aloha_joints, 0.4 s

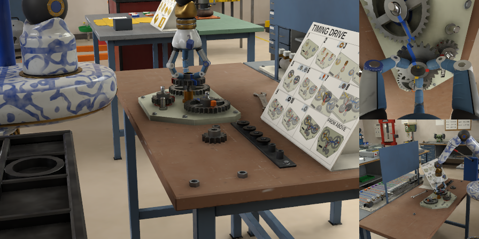R joints -30 36 -10 111 10 34 -128, 461 164 93, 0 -1 -100, -79 61 0, 36, tips 0 -29 132, 21 12 132, -21 12 132. Torso joints 579. Base. Camera 71 -1472 452, 21 94 -28, 97 -22 -3
[-0.528, 0.621, -0.170, 1.939, 0.168, 0.599, -2.240, 0.25, 0.000, -0.029, 0.132, 0.021, 0.012, 0.132, -0.021, 0.012, 0.132, 0.579, 0.000, 0.000, 0.000]

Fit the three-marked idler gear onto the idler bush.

[-0.518, 0.635, -0.157, 1.940, 0.169, 0.579, -2.255, 0.15, 0.000, -0.016, 0.125, 0.003, 0.003, 0.120, -0.003, 0.002, 0.119, 0.579, 0.000, 0.000, 0.000]
